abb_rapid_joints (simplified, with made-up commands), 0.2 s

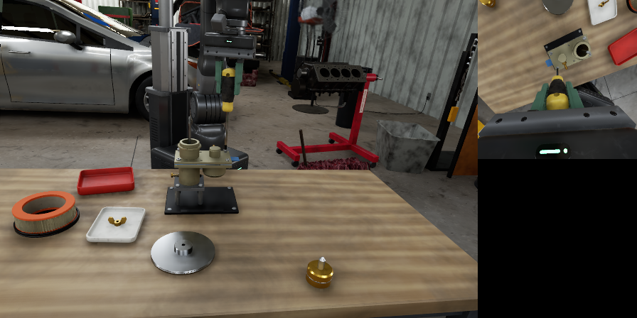R joints 31 10 82 0 87 31, 359 -251 291, 1 0 -100, -88 -48 -1, 31. Torso joints 385. Base. Camera 862 -846 439, -56 73 -39, 77 63 7
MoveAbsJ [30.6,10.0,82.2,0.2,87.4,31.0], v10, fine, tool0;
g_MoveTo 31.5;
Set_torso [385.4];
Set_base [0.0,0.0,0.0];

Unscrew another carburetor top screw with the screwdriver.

MoveAbsJ [30.4,10.2,82.4,0.0,87.3,1.7], v10, fine, tool0;
g_MoveTo 21.8;
Set_base [0.1,0.1,0.0];
